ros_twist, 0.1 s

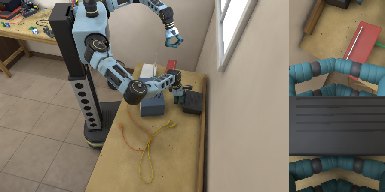R 548 -274 15, 33 -11 -94, -33 -94 0, 0, tips 19 -4 108, 19 6 108, -19 5 108, -19 -5 108. L 543 7 220, 30 -42 -85, -95 -11 -28, 0, tips 19 3 108, 19 -6 109, -19 -5 107, -19 4 107. Base. Camera 213 -986 946, 8 64 -77, 99 -11 2

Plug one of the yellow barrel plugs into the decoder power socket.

right_twist: {linear: {x: -0.063, y: 0.011, z: 0.057}, angular: {x: 0.00, y: 0.00, z: 0.00}}
right_gripper: {position: 0.000}
right_thumb: {thumb_x: 0.000, thumb_y: -0.069, thumb_z: 0.039}
right_index: {index_x: 0.000, index_y: 0.090, index_z: 0.060}
right_middle: {middle_x: 0.000, middle_y: 0.088, middle_z: 0.060}
right_ring: {ring_x: 0.000, ring_y: -0.090, ring_z: 0.060}
left_twist: {linear: {x: 0.004, y: -0.001, z: -0.002}, angular: {x: 0.00, y: 0.00, z: 0.00}}
left_gripper: {position: 0.000}
left_thumb: {thumb_x: 0.000, thumb_y: 0.000, thumb_z: 0.000}
left_index: {index_x: 0.000, index_y: 0.000, index_z: 0.000}
left_middle: {middle_x: 0.000, middle_y: 0.000, middle_z: 0.000}
left_ring: {ring_x: 0.000, ring_y: 0.000, ring_z: 0.000}
cmd_vel: {linear: {x: 0.000, y: 0.000}, angular: {z: 0.00}}
